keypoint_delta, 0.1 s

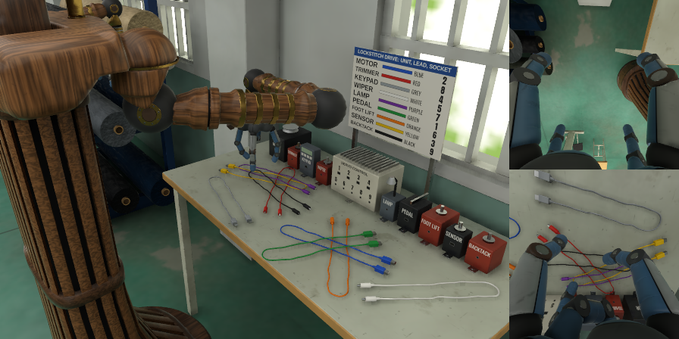R -5 680 1459, 0 100 0, 17 0 99, 30, tips 0 -81 187, 35 0 178, 0 -31 67, -66 0 186. L -582 478 1860, 0 100 0, 99 0 -14, 195, tips 0 110 179, 110 0 179, 0 -110 179, -110 0 179. Base. Camera 1640, -1 45 89, 100 2 0

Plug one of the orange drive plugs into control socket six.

R500500500499500496501500505t500542495i499500500m501539459r521500497 L500500500
